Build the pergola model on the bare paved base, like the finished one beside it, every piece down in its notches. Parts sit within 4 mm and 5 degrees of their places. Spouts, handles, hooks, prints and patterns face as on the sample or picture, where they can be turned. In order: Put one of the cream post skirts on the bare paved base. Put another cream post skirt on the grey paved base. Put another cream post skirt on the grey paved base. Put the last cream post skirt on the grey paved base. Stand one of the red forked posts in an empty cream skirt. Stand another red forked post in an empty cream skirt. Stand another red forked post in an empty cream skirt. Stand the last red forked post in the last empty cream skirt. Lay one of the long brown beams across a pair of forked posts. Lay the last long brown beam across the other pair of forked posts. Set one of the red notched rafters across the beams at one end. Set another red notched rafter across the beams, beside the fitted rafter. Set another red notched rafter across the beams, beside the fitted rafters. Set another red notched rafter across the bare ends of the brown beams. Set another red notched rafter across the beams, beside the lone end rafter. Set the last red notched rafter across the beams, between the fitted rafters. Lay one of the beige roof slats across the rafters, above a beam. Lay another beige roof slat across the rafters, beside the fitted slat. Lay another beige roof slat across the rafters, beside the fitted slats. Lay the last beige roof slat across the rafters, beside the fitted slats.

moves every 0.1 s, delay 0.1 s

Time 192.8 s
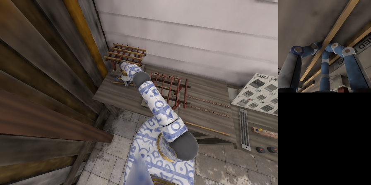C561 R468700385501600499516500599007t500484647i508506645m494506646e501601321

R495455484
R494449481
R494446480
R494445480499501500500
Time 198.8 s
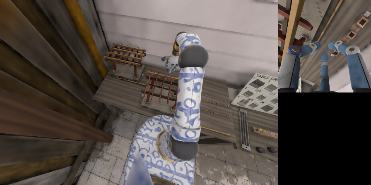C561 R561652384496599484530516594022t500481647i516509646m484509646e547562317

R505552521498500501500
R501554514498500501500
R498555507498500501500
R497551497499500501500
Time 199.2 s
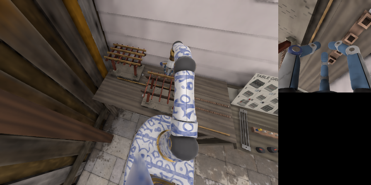C561 R562674392494598480530521593022t500481647i516509646m484509646e550584328

R497541488
R495530478500500500500
R491522472
R488516475
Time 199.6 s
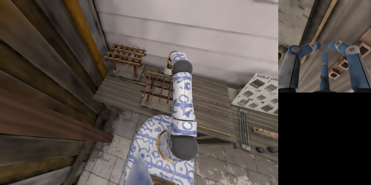C561 R561690385494597478530523593022t500481647i516509646m484509646e550590330

R487513482
R489509490
hold
hold
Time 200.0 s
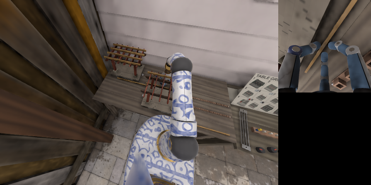C561 R556695379494598479530522593022t500481647i516509646m484509646e547585329

hold
hold
R500508501500501501500t500499500i502501500m498501500
R500516502499501501500
R500520502t500499500
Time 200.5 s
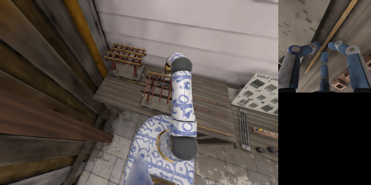C561 R556696379493597479530522593022t500481647i516509646m483509646e547586329

R500518501
R500511499
hold
hold
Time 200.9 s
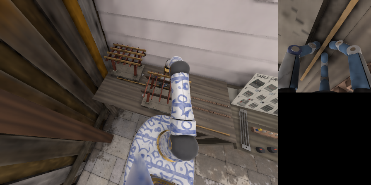C561 R556703379493597478530523592025t500480647i518510646m482510646e548592331

Rm500500501
Rt500503500i499499501m502500501
Rt500505500i497498501m504498501
Rt500505500i496498500m504498500
R500501500t500505500i495498500m505497500
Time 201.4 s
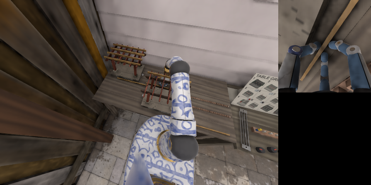C561 R556703380493597478530523593022t500482647i517509647m483509647e548592331

Rt500501500i495498500m505497500
Ri495498500
Ri495497499m506497499
Ri495497499m506497499
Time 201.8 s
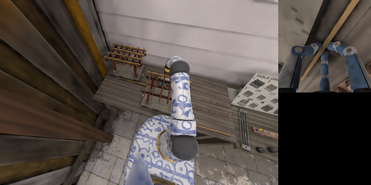C561 R556703380493597478530523592014t500484647i512507647m487507647e548592331

Rt500501499i495497499m506497499
Ri496497500m505497500
Ri496497500m505497500
Rt500503499i499498499m502498499
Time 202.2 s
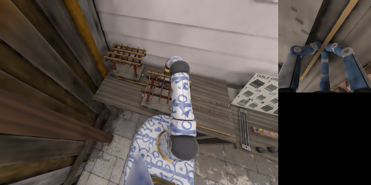C561 R556703380493597478530523592009t500482647i508505647m492505647e548592331

Rt500506497i495496496m505496496
Rt500509496i492494494m509494494
R500499500
R501493502m508495495
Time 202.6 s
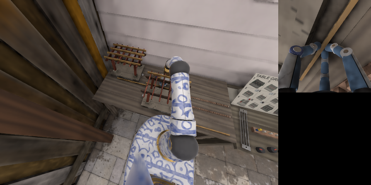C561 R556703379493597478530523592006t500483647i507504646m493504647e548592331

R504486505
R513482514
R521480524
R526477530501500500500
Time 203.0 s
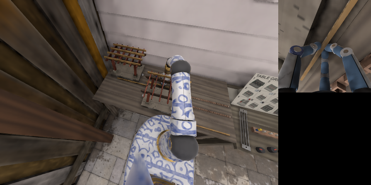C561 R558698382493597478530523593006t500483647i507504646m494504646e549591331

R524471531502500500500
R516460524502500499500
R506452514503499499500
R497447504503499499500
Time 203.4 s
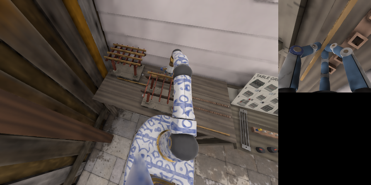C561 R567686394493598479530522593006t500483647i507504646m494504646e555599331

R491446498503500499500
R488446492502500499500
R487447486502500499500
R488450479502499499500
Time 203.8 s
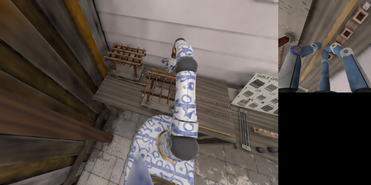C561 R564664394495599484530517594006t500483647i507504646m494505646e552582327

R489453472502499499500e485448470
R491458465502500499500
R492463459502500500500
R492470454502500500500
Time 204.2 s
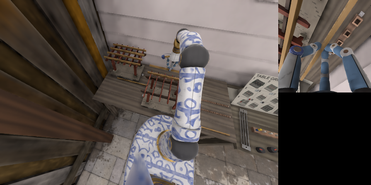C561 R560644383497599488529512595006t500483647i507504646m494505646e546559314

R490476452502500499500
R486487451501500499500
R484499453501499499500
R486510461
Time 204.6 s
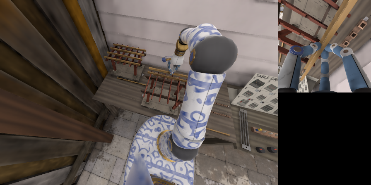C561 R557635366497600492530508595006t500483647i507504646m494505646e543542295

R488515471
R493516483
R496515491
R499509497
